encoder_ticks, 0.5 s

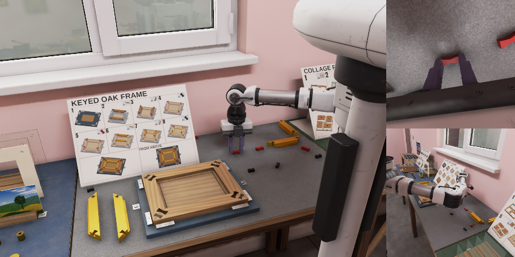R joints 44 82 -92 97 -98 89 65, 763 49 20, 0 0 -100, -20 -98 0, 29. Torso joints 626. Base. Camera -177 466 613, 87 -23 -44, -28 -96 -5
2544,2984,998,3151,935,3058,2789,29,626,0,0,2048

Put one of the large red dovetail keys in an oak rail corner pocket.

2541,3015,1031,3175,970,3088,2835,0,626,0,0,2048
